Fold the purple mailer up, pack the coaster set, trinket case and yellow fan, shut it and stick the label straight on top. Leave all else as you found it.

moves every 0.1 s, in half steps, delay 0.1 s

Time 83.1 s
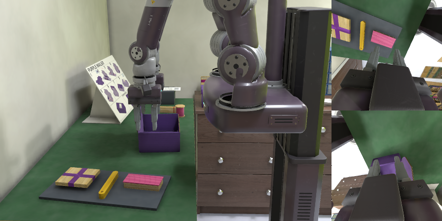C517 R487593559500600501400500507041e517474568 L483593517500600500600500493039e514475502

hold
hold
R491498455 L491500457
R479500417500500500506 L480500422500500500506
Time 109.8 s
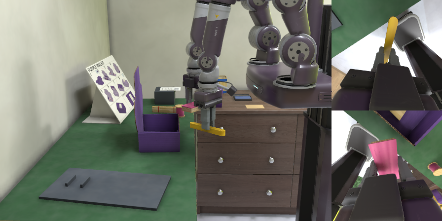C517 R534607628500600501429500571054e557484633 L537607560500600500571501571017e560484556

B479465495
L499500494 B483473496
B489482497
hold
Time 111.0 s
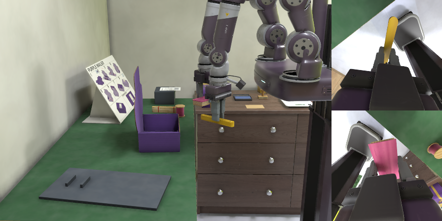C517 R543607644500600501431500572054e565484646 L546607576500600500572500570017e568484570

R470500474500486500500
R438502448500470500500
R420502437500464500500
R420502437498464502500 L493498497500504500500
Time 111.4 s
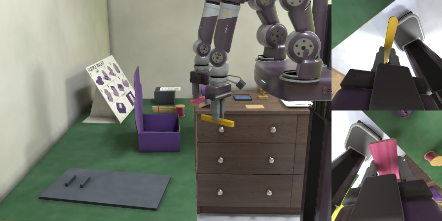C517 R535608637501600501421500562054e560488641 L545607576500600500572500570017e568484570

R422502437498464502500 L460500492500522500500
R424502436498464502500 L423500487500542500500
R422504437498464502500 L403502484500552500500
R420504437498464502500 L394500481500554502500
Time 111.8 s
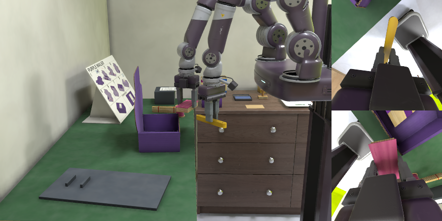C517 R518609624501600501408500539054e554495634 L534607574500600500585500553017e561487567

R420502437498464502500 L394500481500554502500
R424504438498464502500 L398500483500554502500
R425516444498466502500 L398500483500554502500
R429534454498472502500 L405500484500550502500
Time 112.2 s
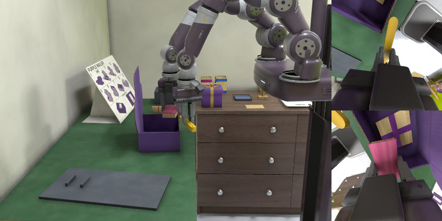C517 R501611611500600501401500514054e547507627 L512607570501600500599499516017e551495564

R443560472498482502500 L440500489500532502500
R462580489
R482578499 L500496502
R494562501
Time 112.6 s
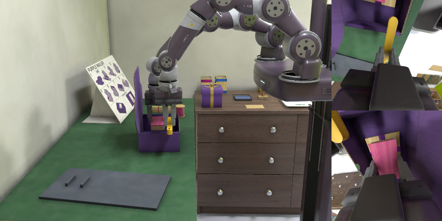C517 R490622606501600501400501503054e542522625 L501608568500600501600500497017e548498563

R498544502500500502500
R500530502500500502519
R500514502
hold
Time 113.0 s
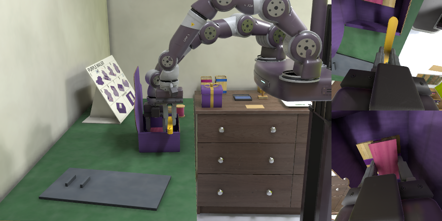C517 R489633606500600501400500503072e540532625 L501608568500600500600500497017e548498563

R502498502500500500500
hold
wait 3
L502498502
R504496501 L505498503
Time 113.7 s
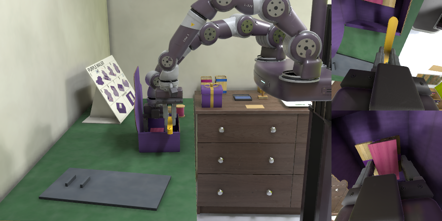C517 R489634606500600501400500503073e540532625 L501608568500600500600500497017e548498563

hold
hold
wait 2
R502492502
R504452501
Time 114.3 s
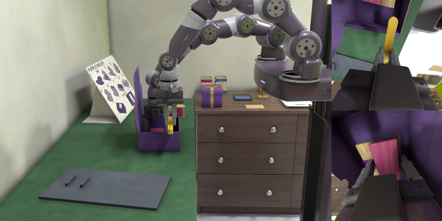C517 R489633606500600501400500503073e540531625 L502608568500600500600500497017e548498564

R507410503
R508390513
R510392529498500502496
R508406551497500507500
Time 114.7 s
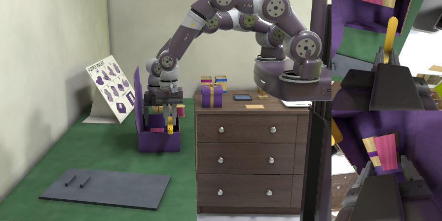C517 R490619607499600501400499503073e542518626 L502608568500600501600500497017e548498564

R505418574497500508496 L499498508
R505426586497500508500 L492500544
R505428590497500510497 L486504583
R503430590497500510500 L483506602
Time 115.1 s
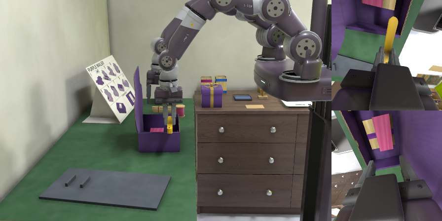C517 R491601621493600498400493503065e548500636 L501608572500600501600500497017e548499566

R497432587497500508500 L481504606500500502500
R471438577499500508500 L479506604
R441446567499500506500 L476512600
R417462553 L469536577
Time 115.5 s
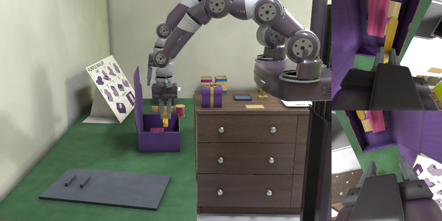C517 R487586640484599496401484503062e552490648 L496609597500600499600500497017e546508581

R410476537 L463558552
R440488519 L472570526
R480496503502500502500 L487564508
R502494498 L500548500
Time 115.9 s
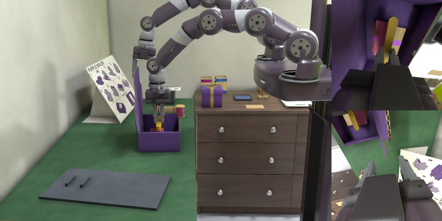C517 R472582647485599495401485503062e546498651 L490622607501600500600499497017e541523586

L504530497500500502519
L502514498
hold
hold
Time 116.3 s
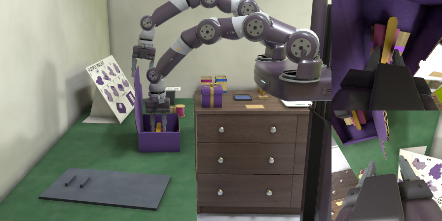C517 R473581647484599496401484503062e546498651 L490628607500600500600500497036e541527586

hold
R504498497 L504498497
L504492497
L506456497
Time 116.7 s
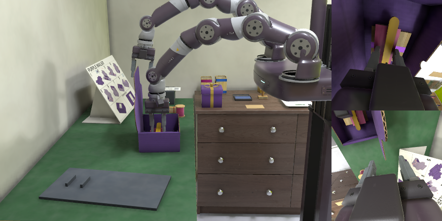C517 R472581647484599496401484503062e546498651 L490628606500600500600500497036e541527586

L507416495500500502504
L507400479503500504500
L508408456503500504506
L505418437503500506500
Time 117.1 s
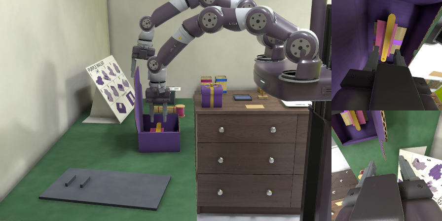C517 R472582647484599496401484503062e546498651 L490614605498600501600502497040e543515584

L503426423503500508506
L502432417503500510500
L502434415503500510506
L500434415501500510500
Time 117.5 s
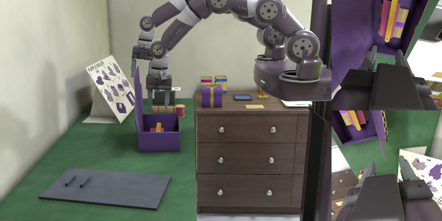C517 R472582647484599496401484503062e546498651 L490597588491599504600509497058e550495571

L490436421501500508500
L466442430501500506500
L437454441501500504500
L417470456500500502500
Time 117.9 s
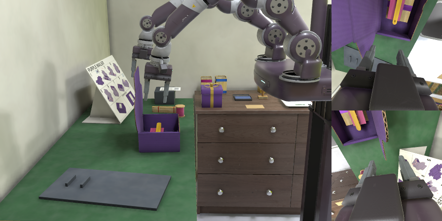C517 R473581647484599496401484503062e546498651 L485584573485599506599515497058e551491563

L412480468500500502503
L443488484
hold
hold
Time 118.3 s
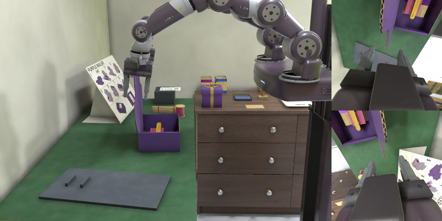C517 R472582647484599496401484503062e546498651 L471581567485599506599515497061e544499560

hold
hold
hold
hold
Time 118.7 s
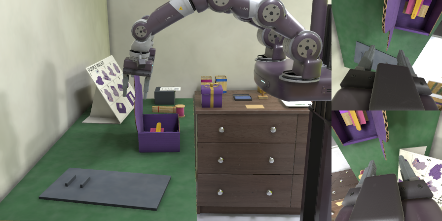C517 R472581647484599496401484503062e546498651 L471581567484599506599516497061e544499561

hold
R504528497500500498482 L501528496500500498483
R505556495500498498462 L501556492500500498463
R503564495500498498500 L501566492500500498500
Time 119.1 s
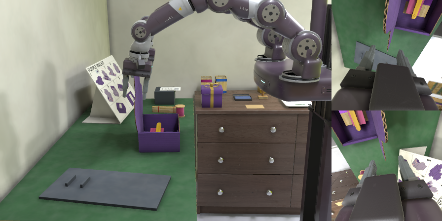C517 R472584647484599496401485503045e545499651 L471583567485599506599515497044e544500560

R506552497500500500488 L505552495500498498488
R514530498500502500500 L514530498
R520508499500504500500 L518508501500496502500
L514502500
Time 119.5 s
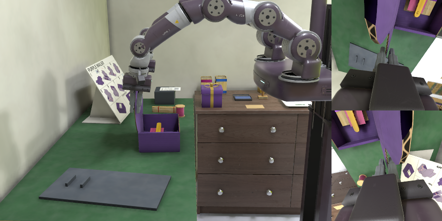C517 R473594646485599496401485503012e543504650 L471594566486599506599514498012e541505560

Re498508498 L506502501e494494501
hold
R502504500500500500488 L500502500500500498488
R510504499 L508502501
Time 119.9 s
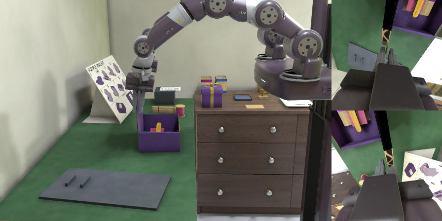C517 R475594646485599496401485504012e544503650 L472594566485599506599515500012e541503560

R516504500500502498500 L516502500500498500500
R520506497498518500500 L521504503502482502500
R526506496494538501500 L527504504506462501500
R529508494492552501500 L529504506508448499500
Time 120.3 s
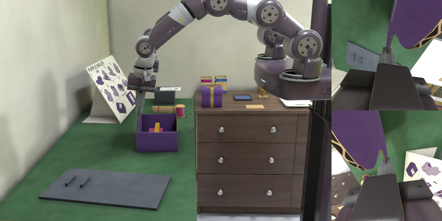C517 R477594646485599496402485509002e545501650 L474594566485599506599515505002e543501560

R529508490492558499500 L529504508508444499500
R529508488492558499500 L528504512508442499500
R526508486492558499500 L526504514508442499500
R526508482492558499500 L524504515508442499500
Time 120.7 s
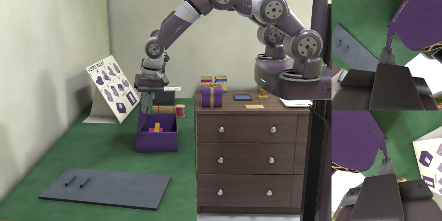C517 R482595644482598496413485547002e548497649 L480595567481598506589515543002e546497561

R523508480492556499500 L523504517508442499500
R523508480492556499500 L521504519508442499500
R521508479492556499500 L519502519508444499500
R519506477490556499500 L517502520508444497500
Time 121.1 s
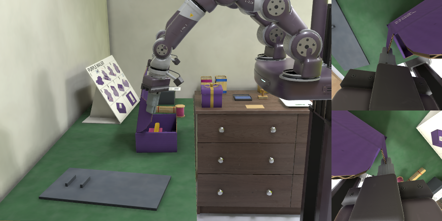C517 R487596641479598498440489579002e551495647 L484596571478597504563511577002e549494563

R517506475490556499500 L515502520508442497500
R512506474490558499500 L511502521510442499500
R510506474490558499500 L511502523510444499500
R509506476490554499500 L509500521510446501500
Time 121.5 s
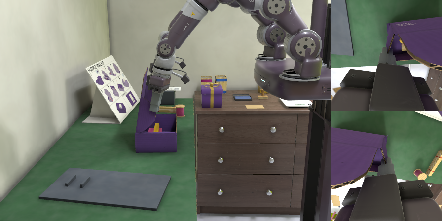C517 R489597635477597500482496598002e553494642 L487597576476597501522504597002e551493568

R507508479490548503500 L507502519508450503500
R512514488494536511500 L510508511506462511500
R518520499497522523500 L516514500501478524500
R523522505500508528500 L521516493500492528500e519494503
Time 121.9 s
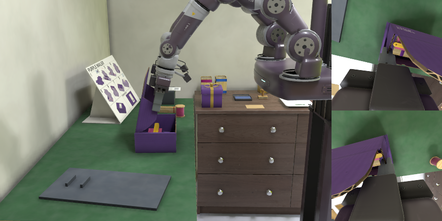C517 R490598631470595502511502599002e556493640 L489598580469595499493498600003e554492570

R525522506500504524500 L523516495501498524500
R521520507501502520500 L520516497501500520500
R521522507503500518500 L521518495501500518500
R522524509503498522500 L521522493499502520500
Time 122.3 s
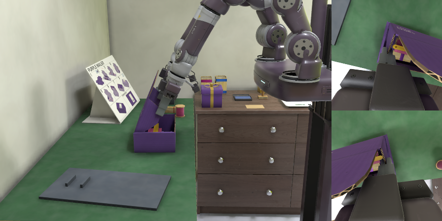C517 R494602631455589501509504599002e563497640 L492602580454589500495497600002e560495570

R520526513505498523500 L521522491495504523500
R518524512503498520500e548550509 L519520491497504521500e561556489
R511516508501500510500e512516502 L509512493500502512500e518518495
Re496500499 L501504496e498500500
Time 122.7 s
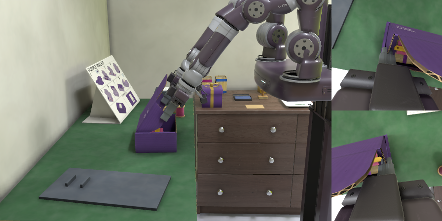C517 R498606631440580501503502600002e578510643 L496606579440580501501499600002e576510567

Le496496501
hold
hold
L503498492499496504517e496494501
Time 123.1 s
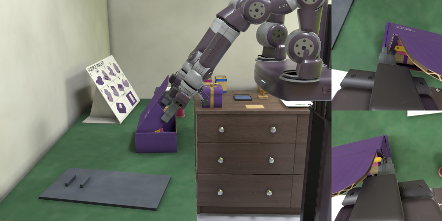C517 R498607631440580501503502600002e578510643 L496607579439579502501498600002e576509567

L507488493499496508515e496482503
L525458490501500506500e512450496
L544428483500502498496e529418488
L549418479499502490500
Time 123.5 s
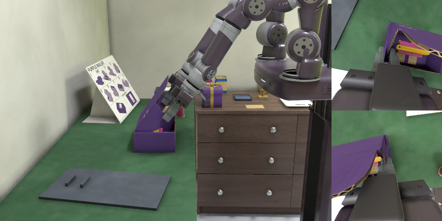C517 R497607632440580501504502600002e578509643 L498603578436577501500499600017e577504566

L543426479498502484500
L526456486498502486500
Le506484497
hold
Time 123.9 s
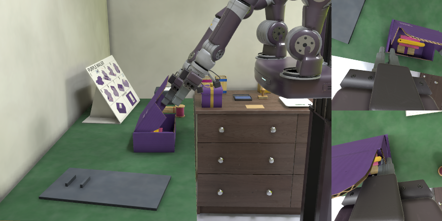C517 R498607632440580502505501600002e577509642 L507589574443582501502500600014e581487564

Le512510498
hold
hold
hold
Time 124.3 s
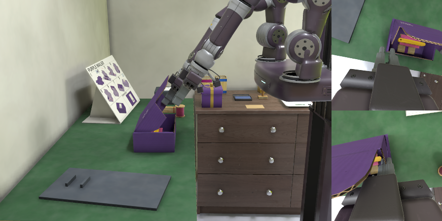C517 R498607632440580502505501600002e577509642 L507589573443582501502500600014e583489564

L500498500500500498497e498498500
L500494500501500490500e490492501
L500492500500500486500
L496492501500500484500
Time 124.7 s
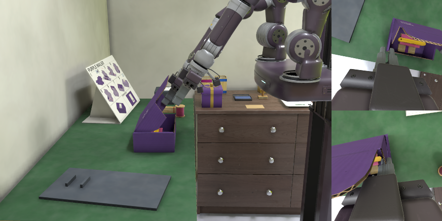C517 R498607632440580502505501600002e577509642 L506588573446584501502500600011e581486564

L498496498499500482500
L496492499500500484500
L498494500500500484500
L500498500501500490500
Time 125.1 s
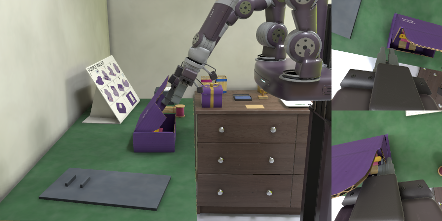C517 R498607632440580502505501600002e577509642 L506587573456590501502500600011e571479565

L502500500
hold
hold
hold
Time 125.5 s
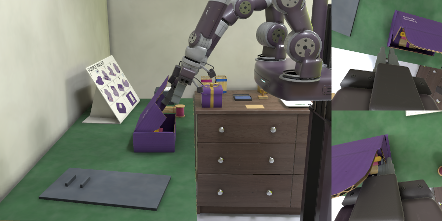C517 R498607632440580502505501600002e577509642 L506588573460592501502500600011e566477566

hold
hold
L494496499496504488503e493506497
L479494497495510468500
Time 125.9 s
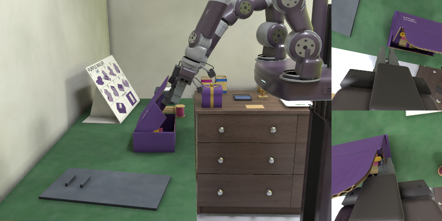C517 R498607632440580502505501600002e577509642 L505587572462592499503502600014e566477566

L460494504494526460493
L440496507492548475500
L429498498487562492497
L426498495484566502500
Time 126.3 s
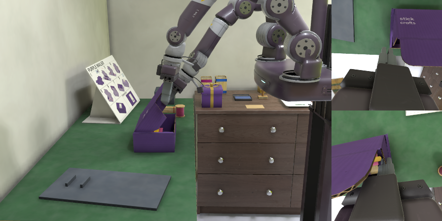C517 R498607632440580502505501600002e577509642 L495587572480598500527505596002e558481565

L427500497487566506495
L427502501489568508500
L431512512492568511500
L440524531498568512500
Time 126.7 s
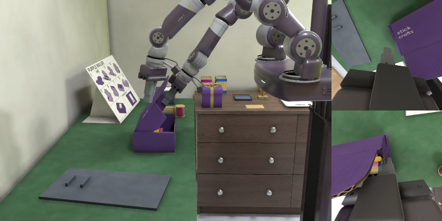C517 R498607632440580502505501600002e577509642 L480587573477597502569515571000e550489565

L451538550504568514500
L459548563510568515500
L464554570514566516500
L466558572516566516500
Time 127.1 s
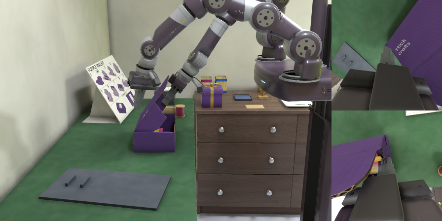C517 R498607632440580502505501600002e577509642 L469597585474594521594520526000e541504566

L475562566514556514500
L488566554510538511500
R503504504500502502520 L500568544505522505500
R503502504501502508500 L509570535
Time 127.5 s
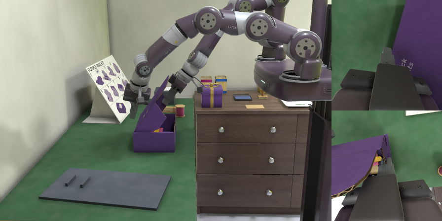C517 R498607632440580502505501600011e578510642 L465611597477591535597525498000e536520569

R516500498498498502514 L509556523
R538496496500494486500e471446492 L510532511e509538505
R558492494502494471511 L505524503
R575492485500496462500 L496538501
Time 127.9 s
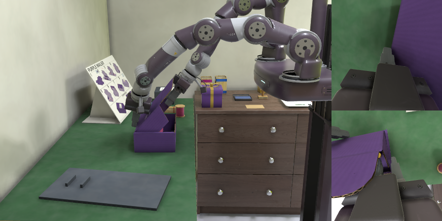C517 R503607632444583501503500600036e577506642 L466618600478591535597525497000e535526570

R573490475500500462513 L492550501
R560490471501500467500 L494546501
R554492472502500471500 L498540500503498504500
R550494470500500474511 L502542500
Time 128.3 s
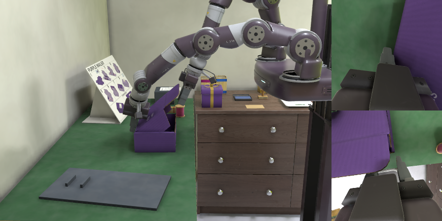C517 R517605627465594501502500600049e567490637 L464625601478591534597525497000e535534571

R542494472499500478500 L498526500
R532496473499500482500 L500522500
R528498472500500484500 L500522500
R528498472500500484500 L500522500
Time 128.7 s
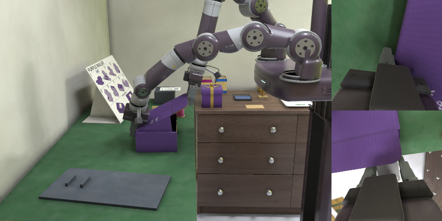C517 R525603621478598501503499600060e561483631 L463629601477591534597525497000e535539571

R528496470498498484500 L500522500
R537494460497498480510 L500526500
R552488440498500472500 L498534500
R550486440498500472500 L498534500
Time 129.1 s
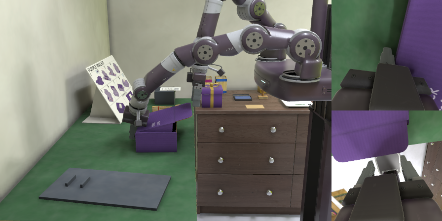C517 R531602614491600501502499600070e562482627 L463631601477591534597525498000e535542571

R527492466 L500526500
R506498489499500494500
hold
R500498500498500498500 L502514502
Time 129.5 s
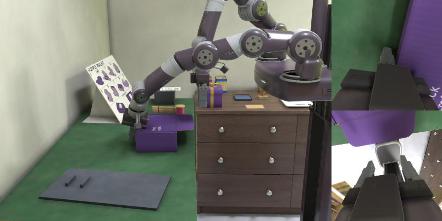C517 R536601608501600501502499600070e563482623 L462633600477591534597525498000e535546571

hold
hold
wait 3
R500500498
hold
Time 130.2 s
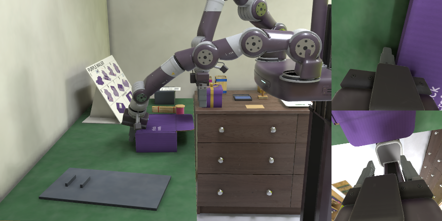C517 R536601608501600500502500600070e563482624 L462633600477591534597525498000e535546571

hold
hold
R479536505
R457572508
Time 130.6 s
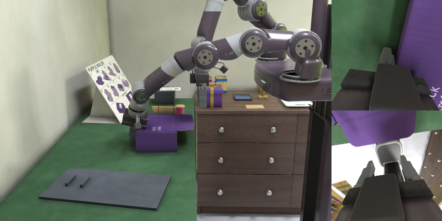C517 R535602608501600500502500600070e563482624 L462633600477591534597525498000e535546571

R463584507
R482578505
R490570501500500502500
R490566499
